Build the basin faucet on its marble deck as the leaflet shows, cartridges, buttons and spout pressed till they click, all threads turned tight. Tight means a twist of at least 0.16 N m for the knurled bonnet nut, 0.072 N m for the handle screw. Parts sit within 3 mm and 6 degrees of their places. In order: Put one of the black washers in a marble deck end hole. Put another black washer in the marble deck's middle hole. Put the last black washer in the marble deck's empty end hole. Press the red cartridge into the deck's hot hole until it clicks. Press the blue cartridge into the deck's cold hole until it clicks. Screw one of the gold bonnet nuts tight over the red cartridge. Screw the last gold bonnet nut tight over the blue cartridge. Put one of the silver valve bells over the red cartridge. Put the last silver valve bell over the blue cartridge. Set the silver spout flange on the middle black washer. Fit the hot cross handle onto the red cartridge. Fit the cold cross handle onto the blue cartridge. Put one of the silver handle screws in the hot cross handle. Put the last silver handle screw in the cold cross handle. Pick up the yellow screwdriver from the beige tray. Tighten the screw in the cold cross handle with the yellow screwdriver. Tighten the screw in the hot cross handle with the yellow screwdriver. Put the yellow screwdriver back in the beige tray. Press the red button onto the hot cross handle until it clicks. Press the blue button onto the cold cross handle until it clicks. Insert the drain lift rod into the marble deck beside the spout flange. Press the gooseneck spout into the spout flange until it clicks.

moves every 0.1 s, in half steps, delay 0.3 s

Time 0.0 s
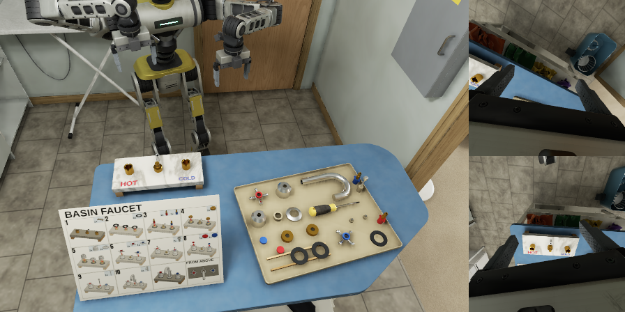C549 R426675496500600500590500543110e355634507 L508695506500600500590500543110e545658566

hold
B501500503
B505500511
B510500523
L503502499 B515500534
B519501545
R503500499 L502500501 B523501554
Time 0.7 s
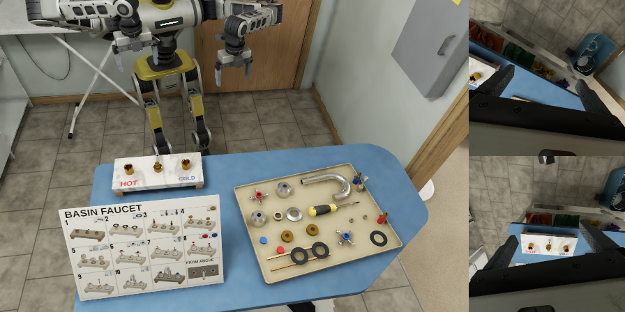C549 R428675495500600500589500545110e357634506 L510695507500600500589500545110e546658567

B527502561
L502500501 B530502568
R502500501 B531502573
B532502577
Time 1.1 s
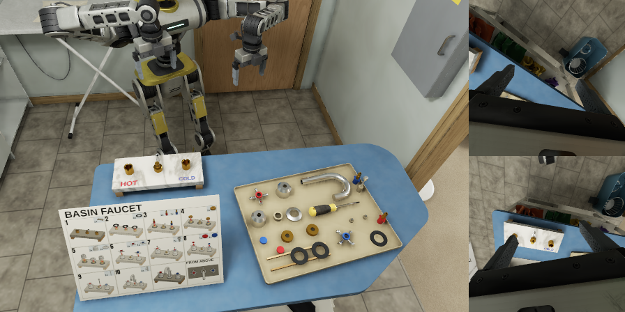C549 R444675489500600500583500556110e373634490 L524695511500600500583500555110e552658575

R501500503 B533502578
B534503578
B533503576
B531502572
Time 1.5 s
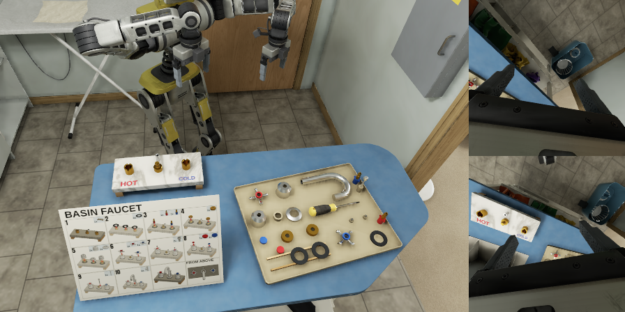C549 R475675482500600500569500572110e405633468 L548695522500600500569500572110e561658591

L499500502 B529501567
B526501561
R498500499 B522501553
B518501543
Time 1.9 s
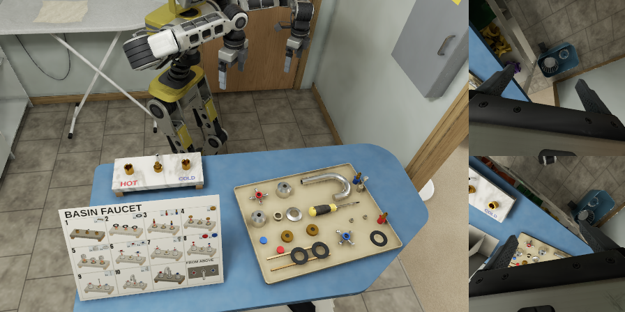C549 R511675484500600500548500588110e443633454 L572696540500600500549500587110e567658608

L498498499 B514501533
B510500522
R499500497 L499500497 B505500510
B506500496
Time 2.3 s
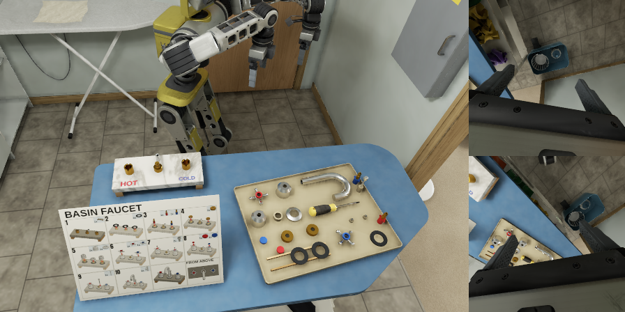C549 R532675489500600500535500594110e471633449 L583696554500600500535500594110e568658622

B517500480
B533499463
R506504496 L506504494 B546498449
B554497440
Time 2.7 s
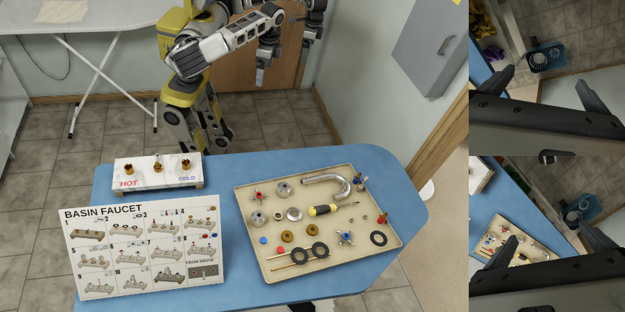C549 R535675489500600500533500594110e478634448 L586695555500600500534500594110e569658624

R497500497 B557497437
B554497439
B547497447
B535498459
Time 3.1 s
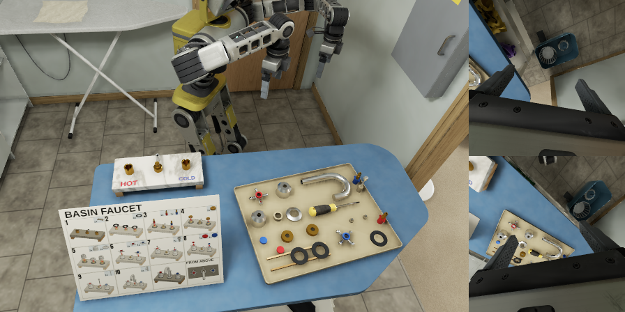C549 R541675471500600500548500588110e478634441 L602696528500600500548500588110e593658602

B521499476
R499498504 B507500491
R500498506 L498498506 B499500495
R501498504 B498500490
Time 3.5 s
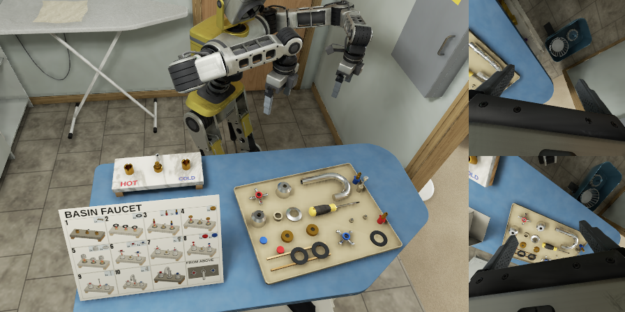C549 R544676454500600500559500581110e476634432 L612696502500600500560500580110e617658572

B499500482
B500500475
B501500469
R498500499 B501500462
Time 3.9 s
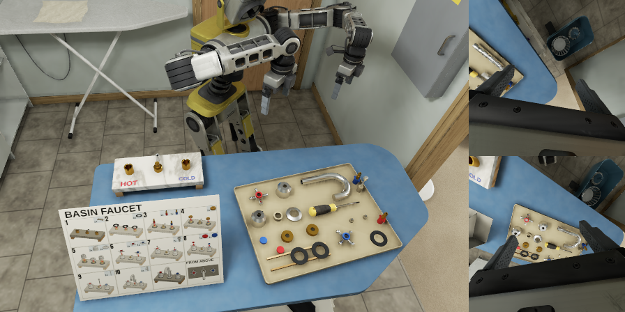C549 R542675453500600500562500578110e474634432 L611695498500600500562500578110e619658568

B500500456
L499500497 B500500451
R497500501 B500500446
B500500441
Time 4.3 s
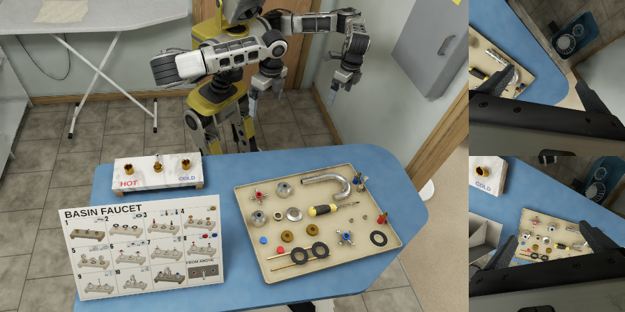C549 R532675449500600500570500572110e464634435 L606696487500600500570500571110e620658558

B500500436
B500501431
B500501427
B500500425
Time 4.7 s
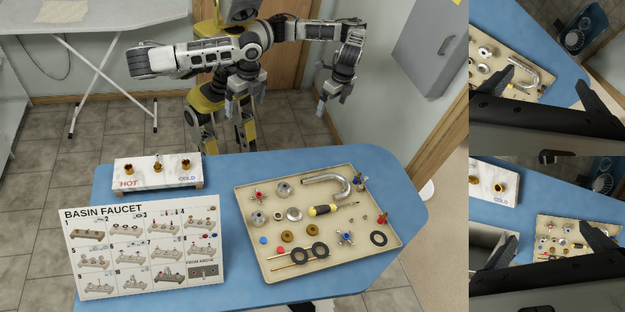C549 R515675445500600500581500559110e446634443 L594696470500600500581500558110e620658538

R498500499 B500499422
L498498499 B500500420
B500500418
L500500500 B500500416
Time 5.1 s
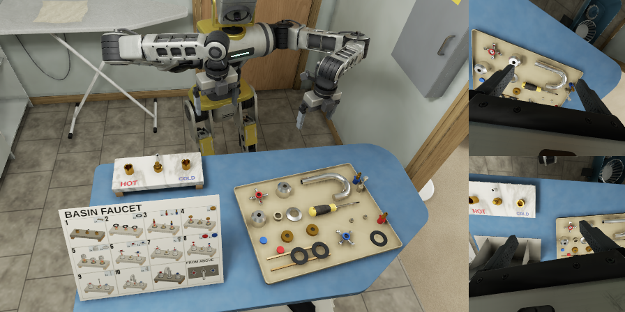C549 R493675445500600500592500539110e426634457 L575696452500600500592500539110e616658513

B500500415
B500500415
B500500416
B500500417
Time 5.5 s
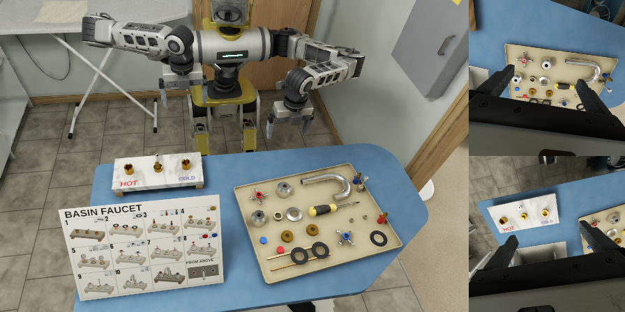C549 R468675451500600500599500515110e406634479 L549696437500600500599500515110e604658486

B500500418
B500500420
B500500423
B500500426
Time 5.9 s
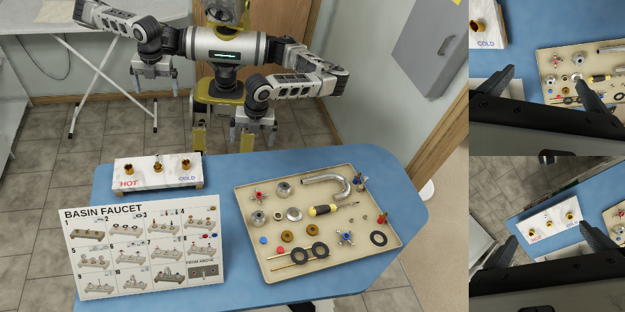C549 R445675463500600500599500490110e392634506 L520696428500600500599500489110e586658462

B500500429
B500500433
B500500437
B500500442
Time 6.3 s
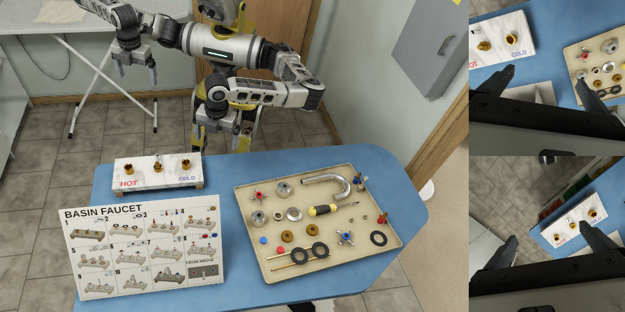C549 R427675479500600500594500467110e386634533 L493696428500600500594500467110e564658445

L502500501 B500500447
B500500452
R503500499 B500500458
L501500498 B500500465
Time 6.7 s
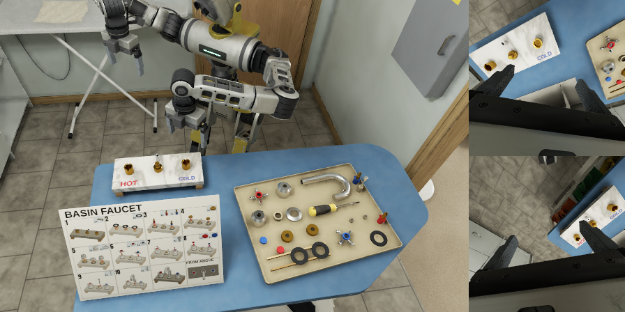C549 R416675494500600500587500450110e386634556 L471696432500600500586500450110e543658435

B500500471
B500500477
B500500484
R501500498 L503500499 B500500491
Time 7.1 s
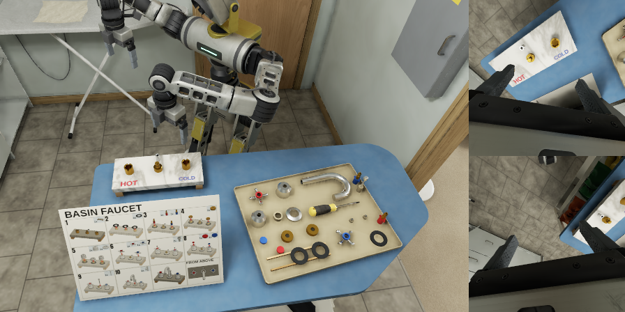C549 R411675505500600500580500440110e388634571 L458696436500600500580500440110e529658431

hold
hold
hold
hold
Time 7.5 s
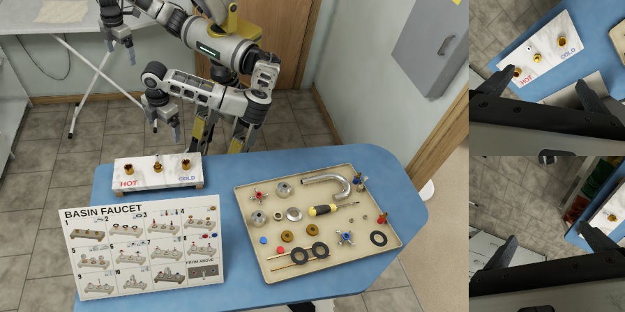C549 R409675508500600500577500437110e390634577 L453696438500600500577500436110e523658430

R492502499498514499500 L521504492500486500500
R484504497494530498493 L546506481500472500495
R475506494490546497500 L571510469500458500500
R469508492489558496490 L588512461500446500496
R466510493489562496500e499506523 L595514460500440500500
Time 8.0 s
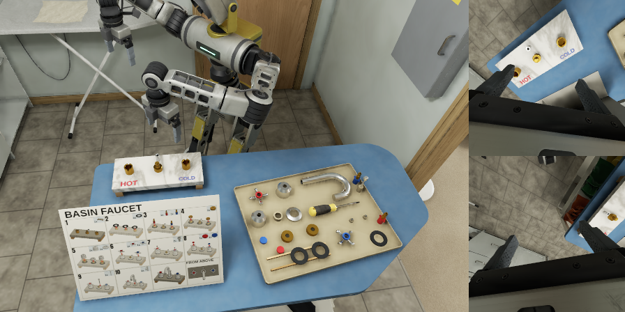C549 R409676508500600500575499434110e390634577 L455696437500600500580500439110e525658429

R465510493489562496495e501506523 L597516460500440500496
R465510493487562494500e499510523 L596516458501440498500
R465510493487564494495e499512523 L595518455501440498496
R462510494487564494500e500510521 L593520453500440500500
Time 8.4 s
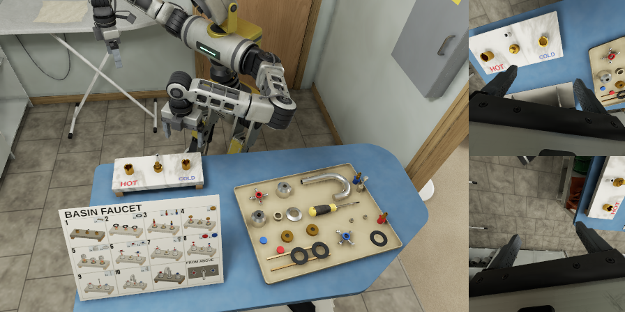C549 R402677506501600492543492410098e389636581 L473698430499600500596500473101e543661428

R462508494488562492495e498510520 L592522450500442500497
R463508492486562491500e498510518 L590526449501442498500
R463510492487564489495e499510516 L587530446501442498497
R465510493487564489500e498512514 L584532443500444500500
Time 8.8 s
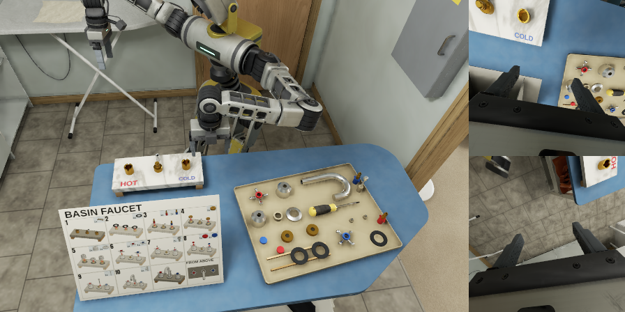C549 R394680505500598482496482402088e389638586 L494702421500600500598501518093e563665431

R465508493487562489494e492522512 L582534441500446500496
R462510494487562487500 L581538440500448500500
R460510493487562487495 L575540438498448499497
R462510494485562487500 L572544435499450497500
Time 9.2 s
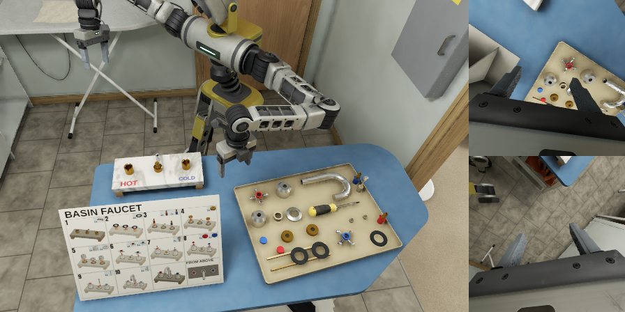C549 R386681503497596473450475417078e388641589 L513709409500600500581500558087e578669438

R464510495486562485495 L570546434501452498497
R464510495486560485500 L568548434500452500500
R462508494484560484495e494518504 L567548431498452499497
R462508494484562484500 L565548431498452499500
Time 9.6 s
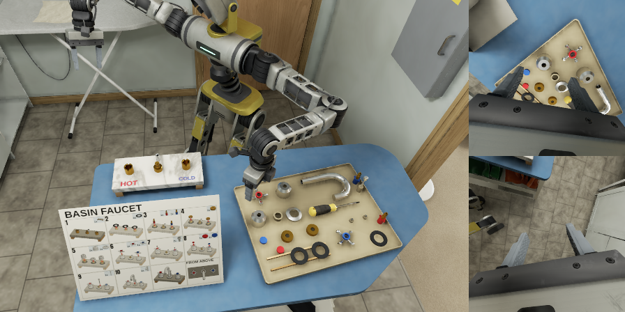C549 R379683502493594467419475446067e387645591 L528716398500600500556500583080e585672443

R462510494485562482495 L562548432498454499497
R464508495482558484500 L563550430498454499500
R466508495484554484500 L562550432498454499500
R473506498487542487500 L559546435498456499500
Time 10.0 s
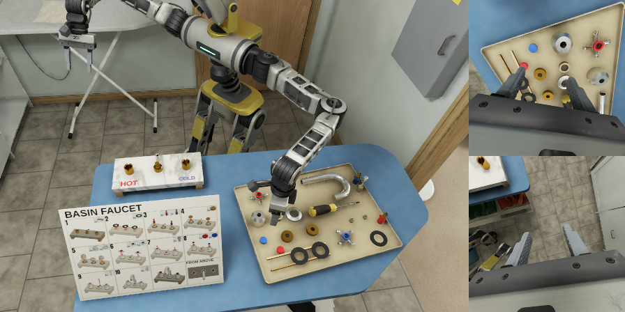C549 R370686500487591461401484497057e386648592 L545728382500600501518499598074e584674442

R482504498492528493500 L553542440500460500497e440508466
R490502499495514496500 L538538455500470500500e440512472
L520528471498482499500
L509520486
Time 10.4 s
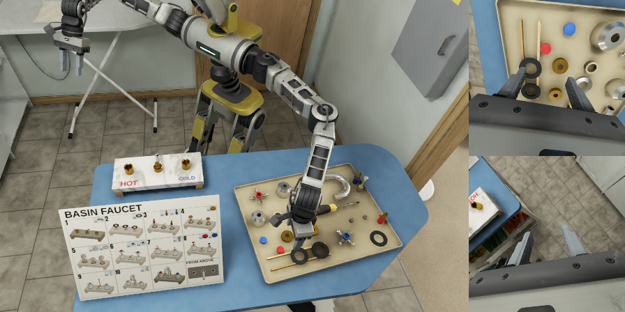C549 R363687499481588457407498536052e385649593 L560739368500600500484500599071e577676437

hold
L498500499497500501500
hold
hold
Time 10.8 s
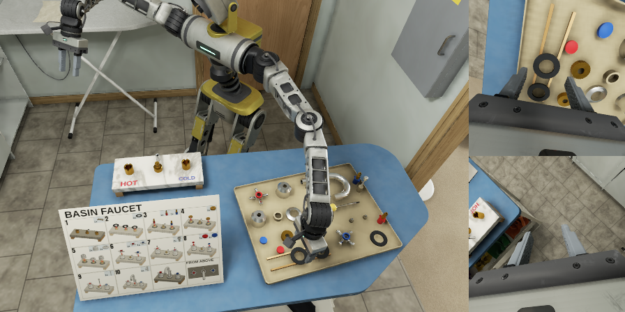C549 R362688499480588456409500542052e385649593 L566745361500600501468499595068e566679432

hold
hold
L498500499
hold
L498500499
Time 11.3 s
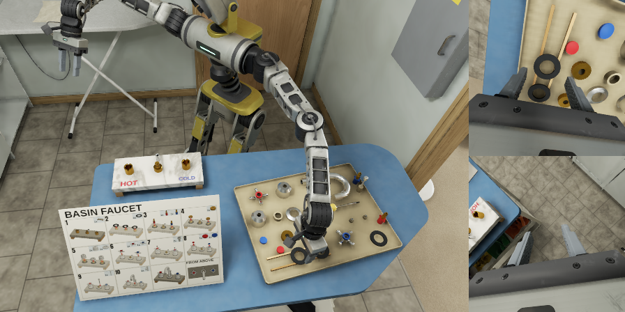C549 R362688499480588457409500542052e385649593 L566745361500600500468500595068e568679432

hold
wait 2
L500516500
L502532501
L502540501
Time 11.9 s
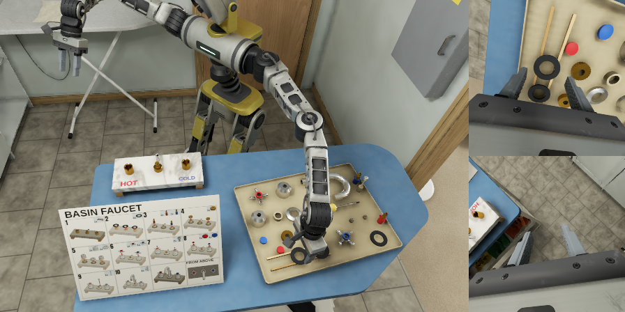C549 R362688499480588456409500542052e385649593 L565745361500600500468500595068e567679432

L502540501
L500532500
L500522500
L500510500
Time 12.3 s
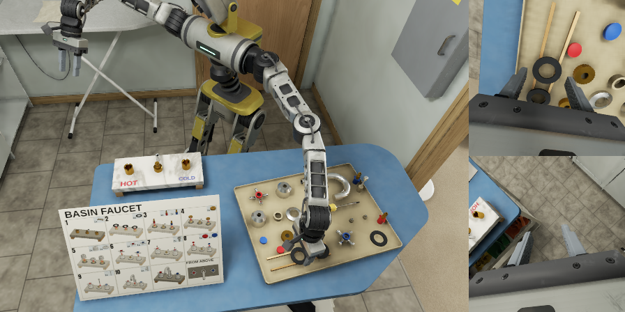C549 R362688499480588457409500542052e385649593 L566751361500600500468500595068e566682432

L500504500
hold
hold
L500500500501500498483
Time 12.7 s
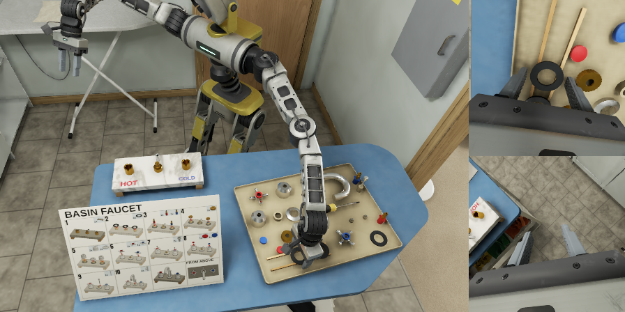C549 R362688499480588457409500542052e385649593 L566756361500600500468500595068e563684431

hold
L500498500500500500500
hold
L500500500
hold
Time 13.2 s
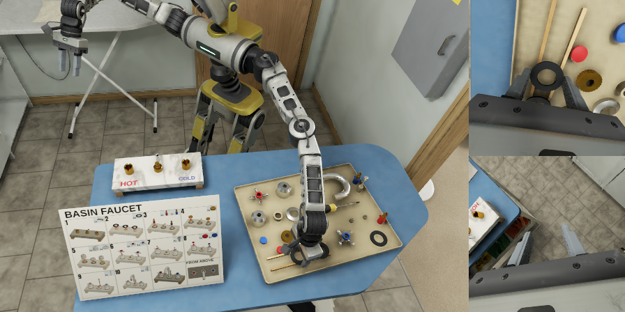C549 R362688499480588457409500542052e385649593 L566756361500600500468500595057e563685431

L500500500500500500490
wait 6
L502500501
hold
hold
hold
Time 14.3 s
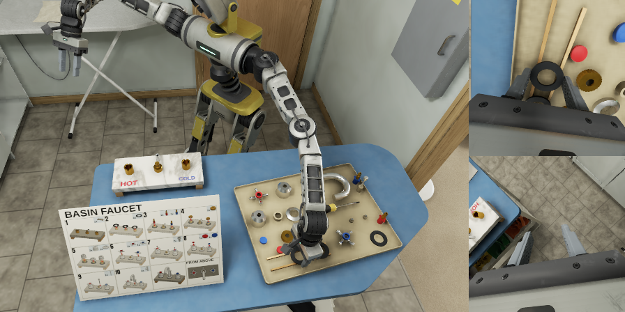C549 R362688499480588457409500542052e385649593 L566756361500600500468500595057e563684431

L500478500
L500452500
L500424500
L499406502
L494398504
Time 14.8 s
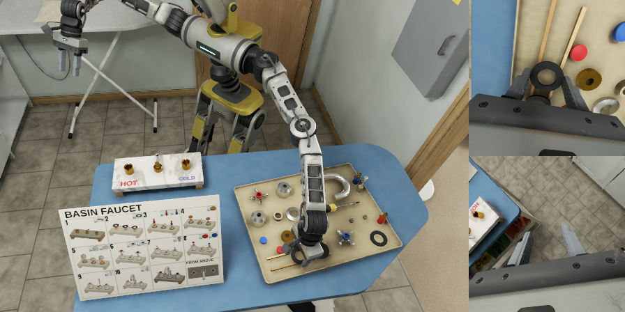C549 R362688499480588457409500542052e385649593 L566754361500600500468500595057e564683432

L484398510502498501500
L468406521502496501500
L452418533500496500500
L433438543500494500500
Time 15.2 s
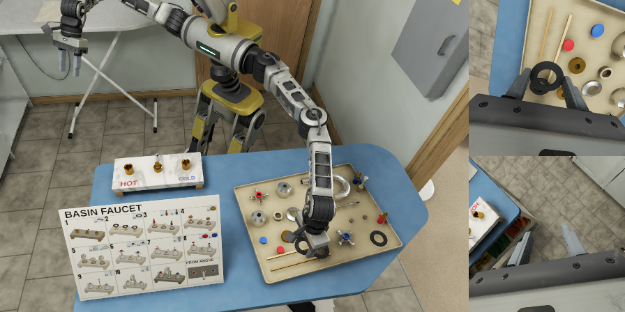C549 R362688499480588457409500542052e385649593 L566735361500600499468501595057e570675433

L420458552502492501500
L414476556502492501500
L411488559502492501500
L409492559502492501500
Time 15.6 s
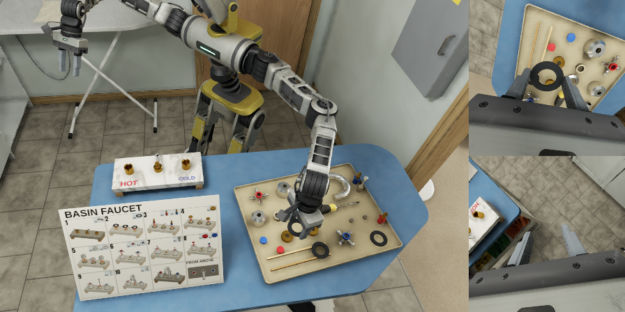C549 R362688499480588457409500542052e385649593 L555717368500600499465501594057e576670437

L409492559502492501500e490488497
L407492558502492501500e485490493
L409492559500492500500e478494489
L408494556502492501500e468492483
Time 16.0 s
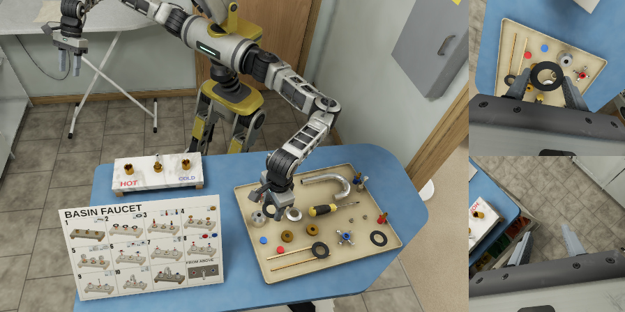C549 R362688499480588457409500542052e385649593 L536713380501600500459501591057e578670438

R500502500500502500500 L409490554502492501500e463486484
L409490554500492500500
L407490552500490500500
L405490551501490503500
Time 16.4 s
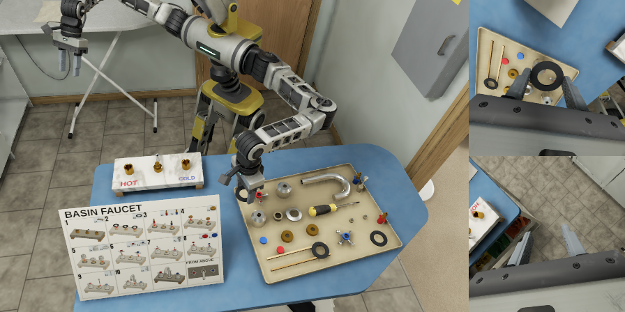C549 R362687499480588457409500542052e385650593 L519712391501600499455501589057e573668435

L406492549501492503500
L406492549500492500500
L405490547500492500500
R500500500 L403490546500492500500
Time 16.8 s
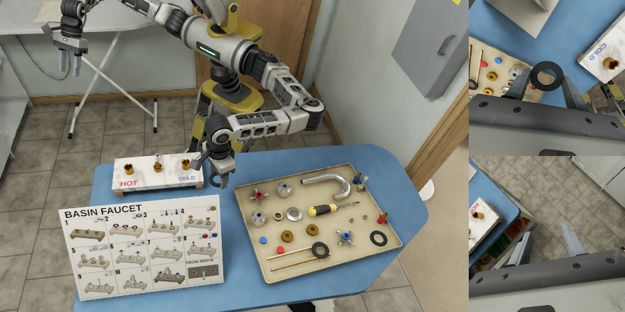C549 R362688499480588457410500543052e385650593 L496709403500600500448500585057e561665431

L404490544499492502500
L404490544499492502500e413482503
L402492542500492500500e408482510
L403490540500492500500e406486516
